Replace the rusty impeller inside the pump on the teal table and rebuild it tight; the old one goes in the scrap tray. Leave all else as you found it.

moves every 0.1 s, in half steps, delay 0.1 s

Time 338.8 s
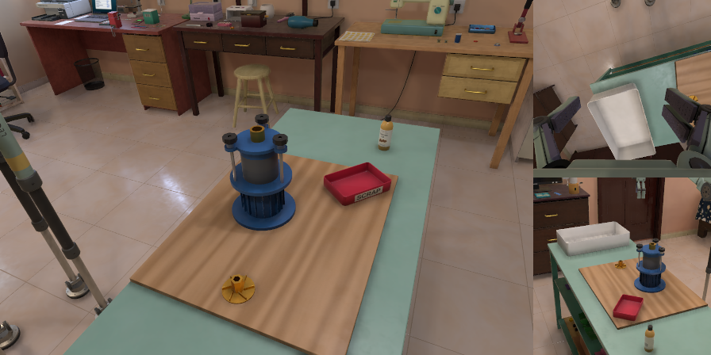C536 R394571315500600500566500575120e305528320

hold
B500501500
B500504500
B501508500
B502513500
B502517500
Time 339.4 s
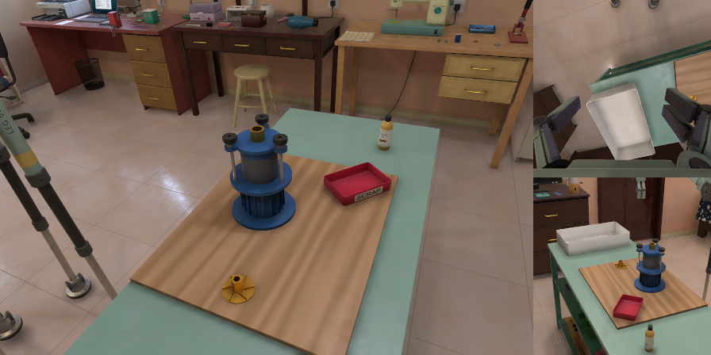C536 R395570316500600500566500575120e306528321

B502521500
B503525501
B503528501
B503531501
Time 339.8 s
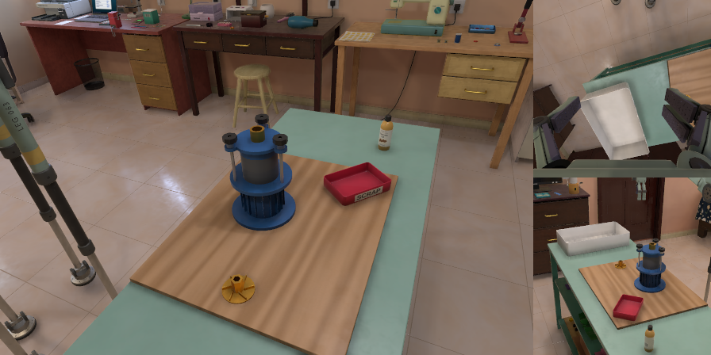C536 R402570323500600500566500575120e315528329

B504533500
B504537500
B504539500
B504542501
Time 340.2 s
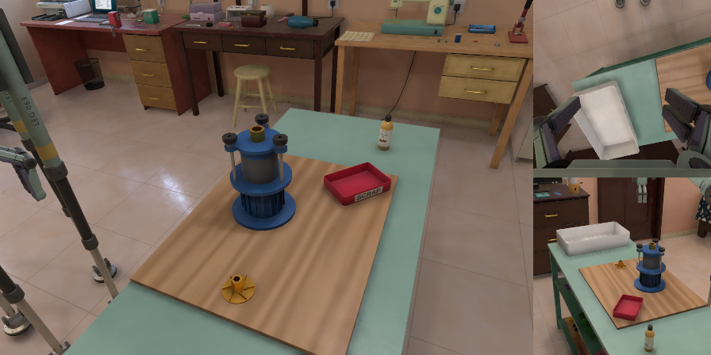C536 R413571333500600500566500575120e326528339

B505543501
B505545501
B505546501
B505546501
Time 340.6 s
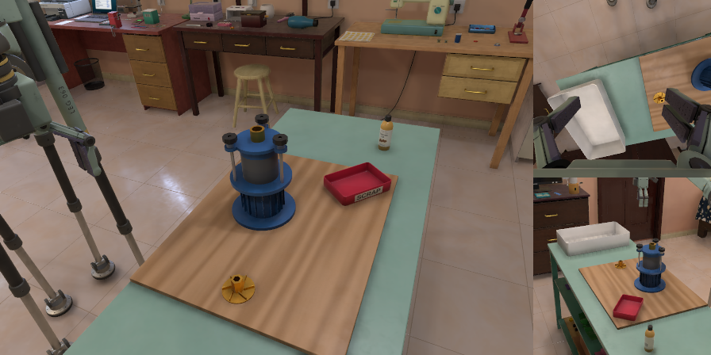C536 R427571346500600500566500575120e340528352

B505545500
B505544500
B505545501
B505544501
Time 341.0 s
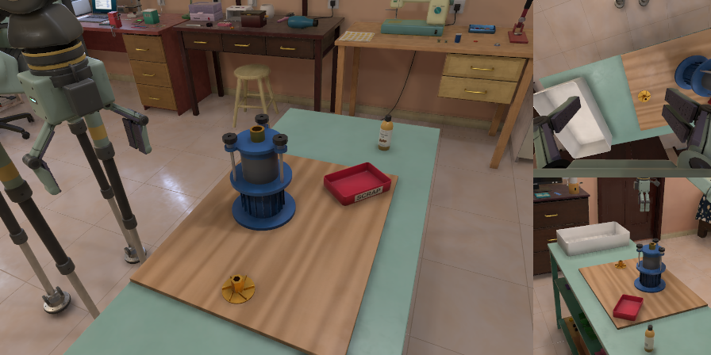C536 R439571357500600500566500575120e351528361

B505542501
B505540500
B504538500
B504536501
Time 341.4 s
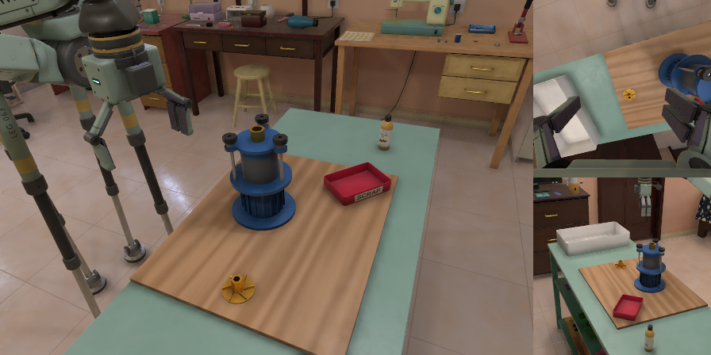C536 R453571370500600500565500576120e365528373

B503533501
B503529500
B503525500
B503522500
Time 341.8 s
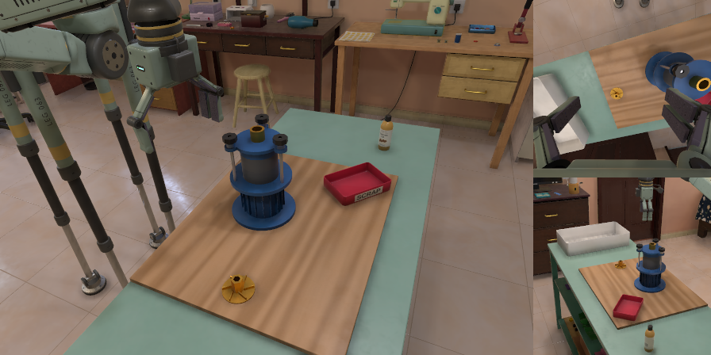C536 R465570381500600500565500576120e377528385

B502518501
B501514501
B501510500
B501506500
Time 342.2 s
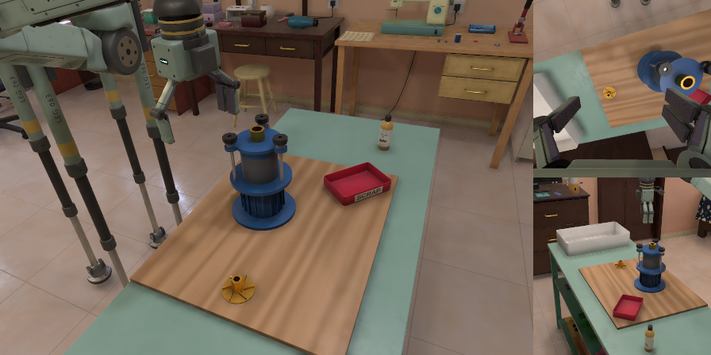C536 R470570386500600500565500576120e382528389

hold
hold
hold
hold
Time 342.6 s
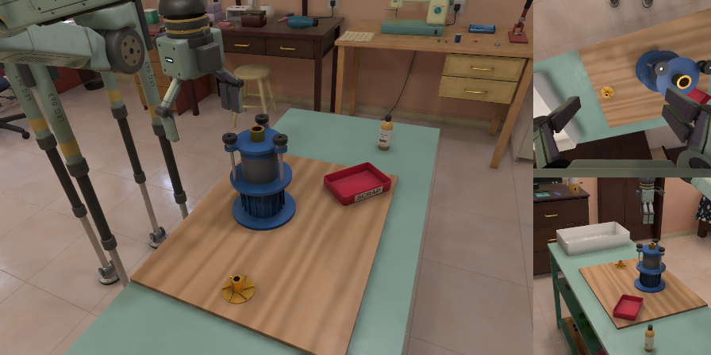C536 R471571386500600500565500576120e382528390

R510492514500536500460
R516484527500576500460
R520480536500600500460e519468509
R519484532500604500460e517482505
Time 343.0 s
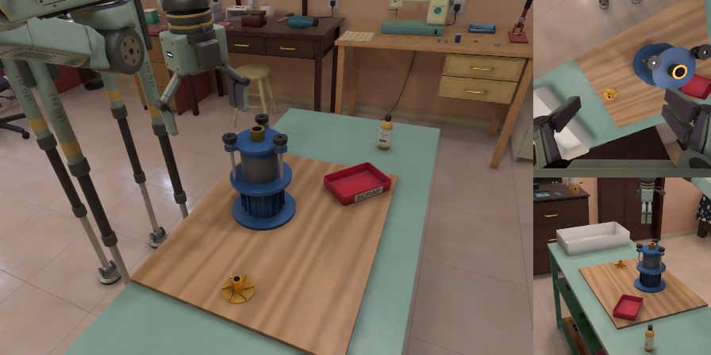C536 R473568390500600500587500549114e384523391

R519486530500606500460e520490499
R517488529500608500460e521502493
R517490529500610500460e519498497
R516492525500610500460e516496499
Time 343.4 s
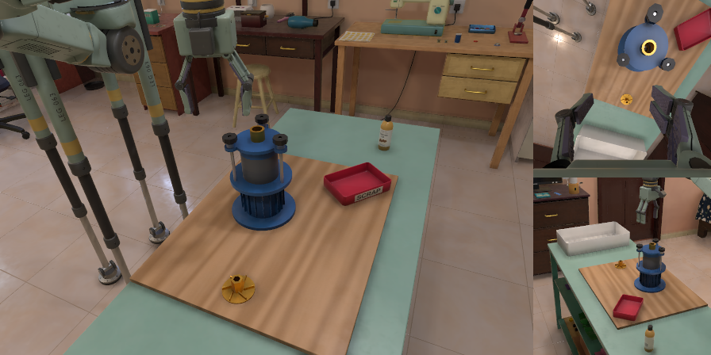C536 R476566395500600500599500484084e388522391

R514492525500608500462e516496499
R514492525500608498500e516498499
R514496525500608498500e516500499
R514496523500606500500e519500497
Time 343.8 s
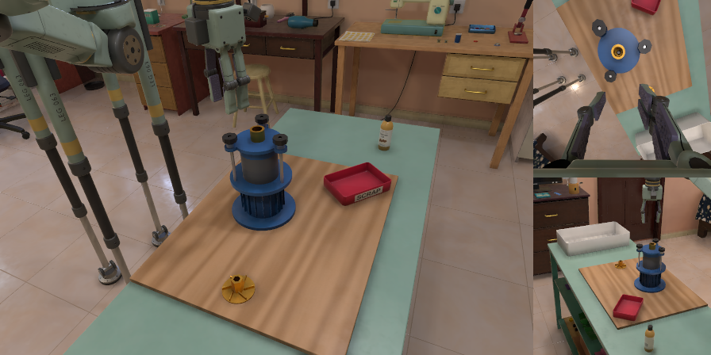C536 R480564401500600500550500414043e392521391

R514496525500610500500e521498497
R516496525500608500500e521498497
R516496525500608500500e521506495
R516496523500606500500e518498499
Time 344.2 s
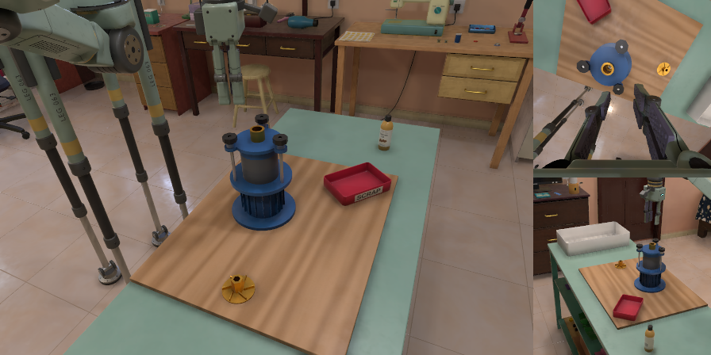C536 R483563407500600500474500403037e397521390

R516498525500608498500e518496501
R516498527500610498500e523502498
R517498529500606500500e522498500
R519498530500608500500e526492502
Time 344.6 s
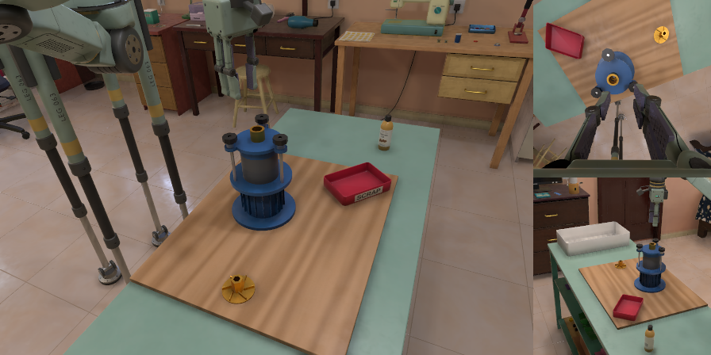C536 R486563412500600500414500449037e401520390

R521498534500608500500e530498501
R520500536500600500500e533504497
R524500538502570500500e539510496
R522500536500534500500e537506498
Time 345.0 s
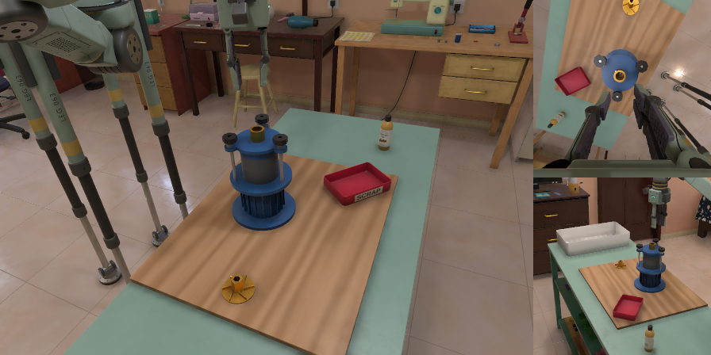C536 R491562419500600500402500519037e408520390

R514500523
R505500509500502500500
hold
hold
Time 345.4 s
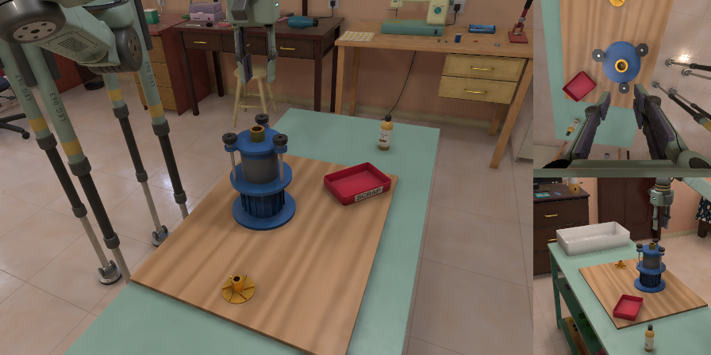C536 R493562423500600500404500527037e412520390

hold
hold
hold
R501520506
R502540514
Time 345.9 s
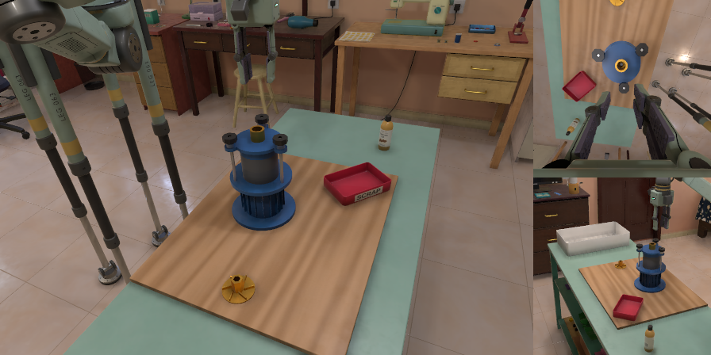C536 R493564424500600500404500527037e412521390

R501558520500502500500
R500562522
R499556518
R501540508
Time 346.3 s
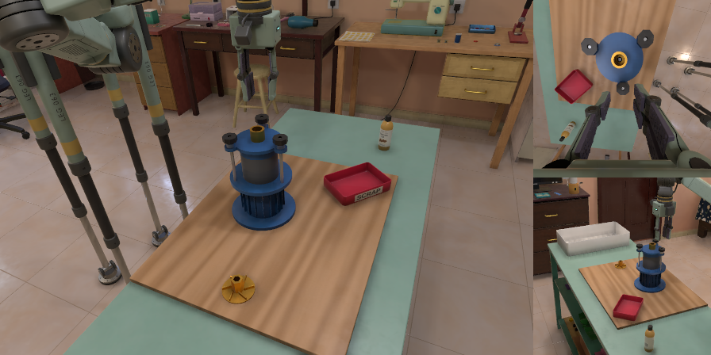C536 R493576428500600500404500528037e413524389

R500522502
hold
R500500500
hold
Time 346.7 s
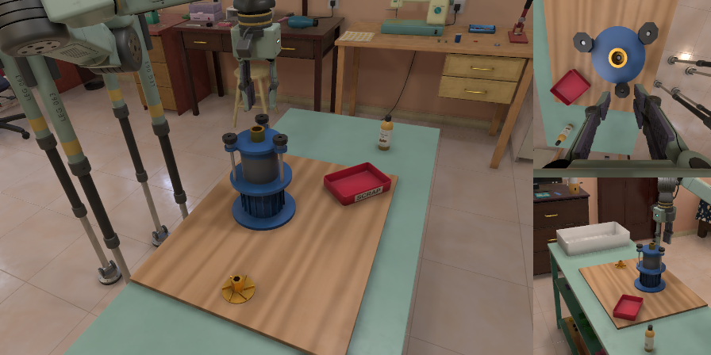C536 R494579428500600500404500528037e413525388

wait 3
R500522500
R500542500
R500544500
R498532500
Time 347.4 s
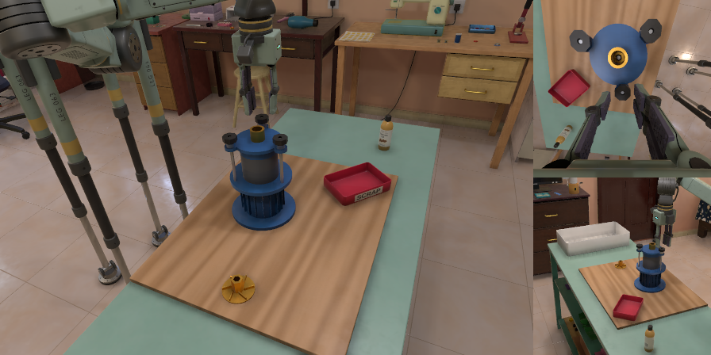C536 R494583428500600500404500528037e413527388

hold
R500506500
hold
R500500500500500500463
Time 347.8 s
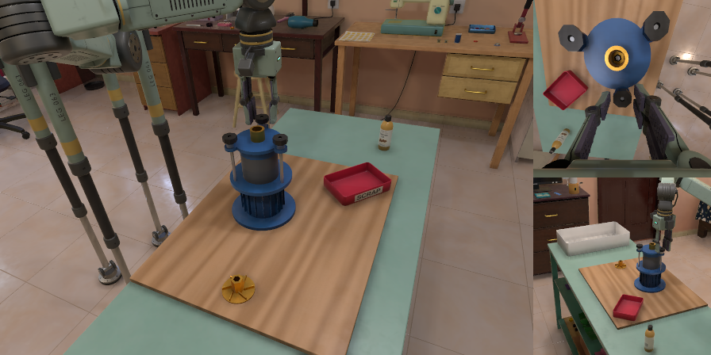C536 R493587428500600500404500528037e413528387

hold
hold
hold
hold
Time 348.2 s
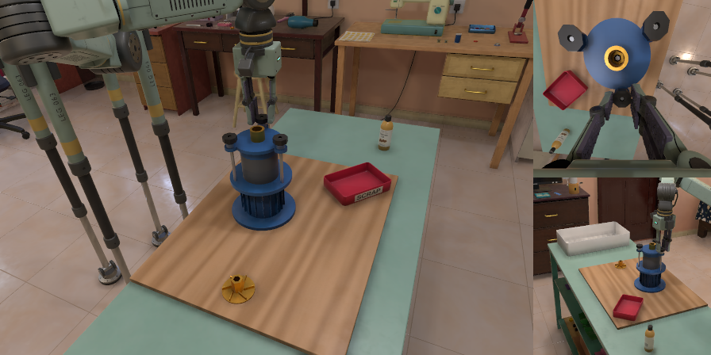C536 R493587428500600500404500528028e413528387

hold
hold
hold
R500500500500490500500e501512496
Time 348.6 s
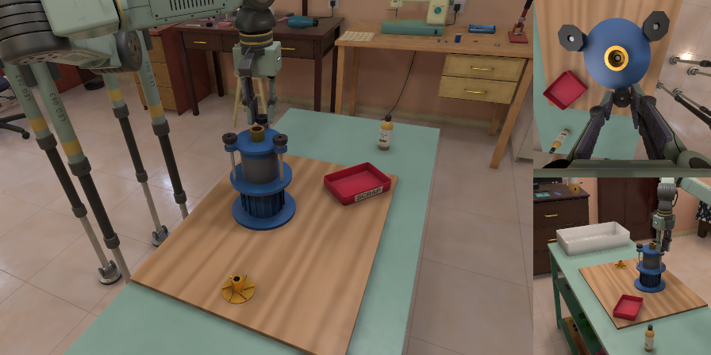C536 R493587428500600500404500528027e413528387

R502500500500472500500
R502500500500442500500
R502500500500412500500
R502500500500394500500
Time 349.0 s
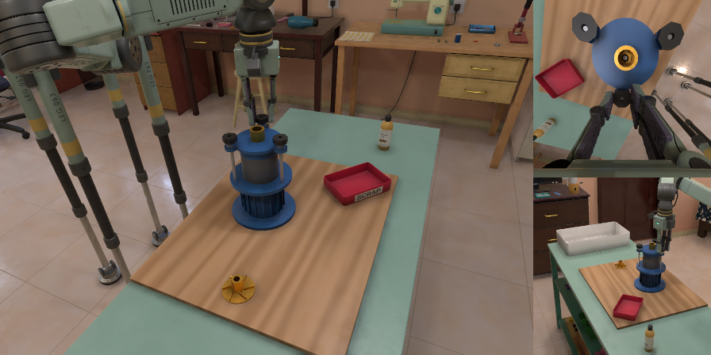C536 R493587428500600500400500491027e414533386

R502500500500384500500
R502500500500384500500e514544490
R502500500500386500500e509530493
R502500500500386500500e502506498
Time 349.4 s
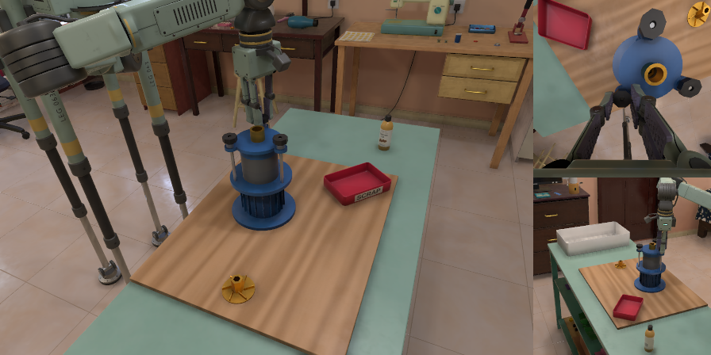C536 R493587428500600500439500421027e416541384

R502500500500384500500
R502500500500386500500e500492502
R502500500500384500500
R502500500500384500500e499488504
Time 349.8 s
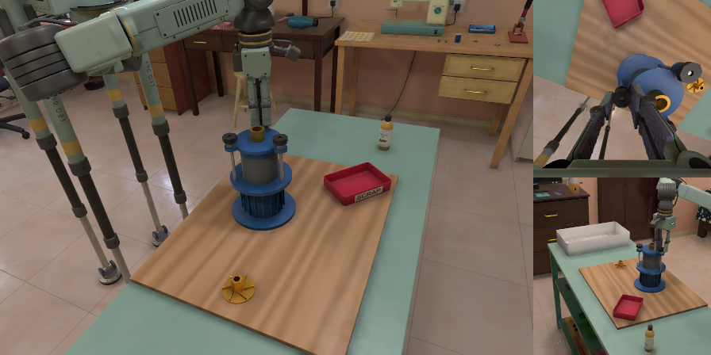C536 R493587428500600500518500402027e416541383

R502500500500386500500e502494502
R502500500500386500500
R502500502500384500500e502500500
R502500502500382502500
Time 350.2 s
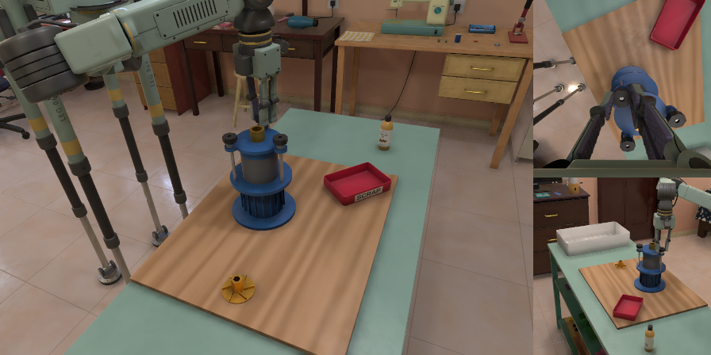C536 R493587428501600500584500445027e416541383

R502500502500384502500e502490502
R502500502500384500500e502492502
R502500502500386500500
R502500502500384500500e502500500
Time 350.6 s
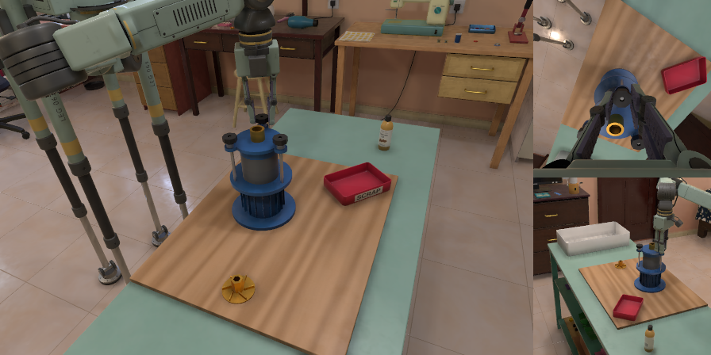C536 R493587428500600500597500526027e416541383

R502500502500386500500e500500500
R502500502500386500500e499486504
R502500502500384500500e502494502
R500500502500386500500
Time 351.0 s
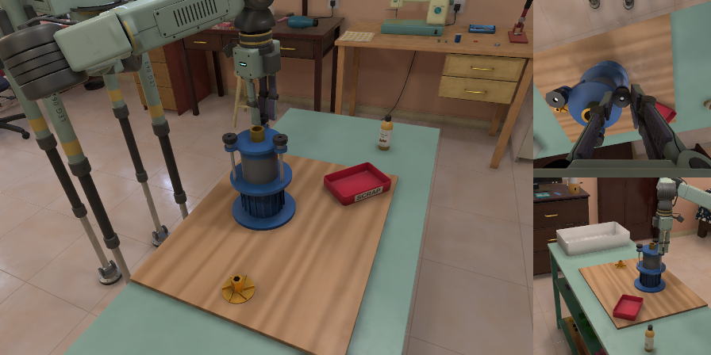C536 R493587428500600500547500588027e416540384

R500500502500386500500
R500500502500408500500
R500500502500456500500
R500500500500488500500
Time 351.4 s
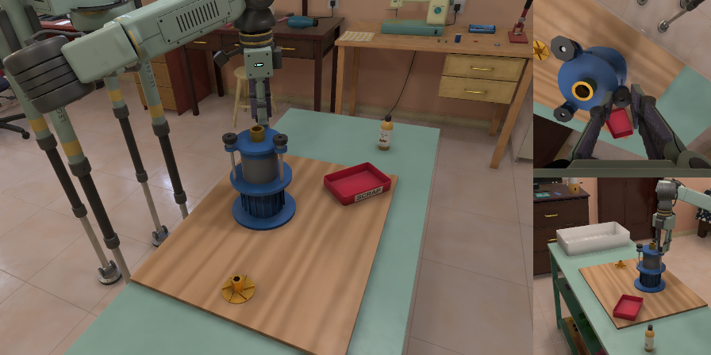C536 R493587428500600500488500599027e417545383

hold
hold
R500500500500500500510
hold
hold
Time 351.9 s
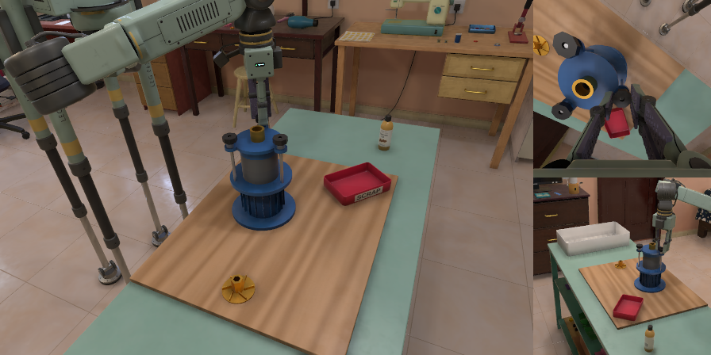C536 R493587428500600500487500599029e417545383

hold
hold
hold
R500500500500526500500
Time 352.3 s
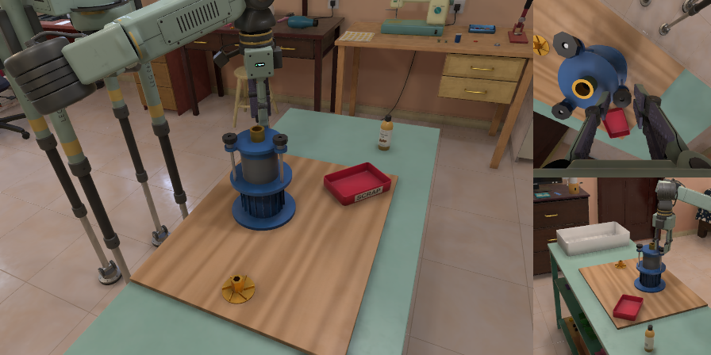C536 R493587428500600500487500599037e417545383

R500500500500570500500
R500498500500602500500
R500498500500616500500
R500500500500618500500
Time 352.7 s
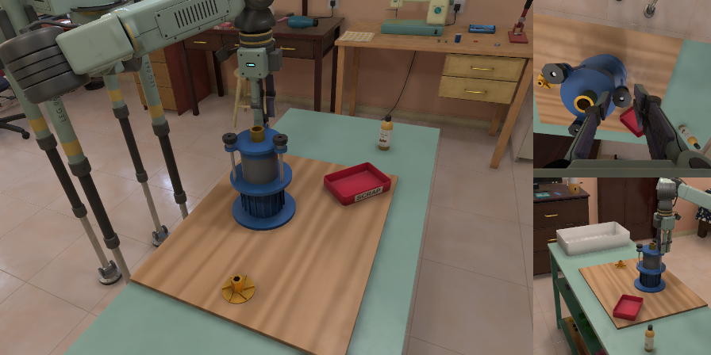C536 R493587428500600500539500592037e416542383

R500500500500618500500
R500500500500614500500e488452512
R500500500500616500500
R500500500500616500500e495482505
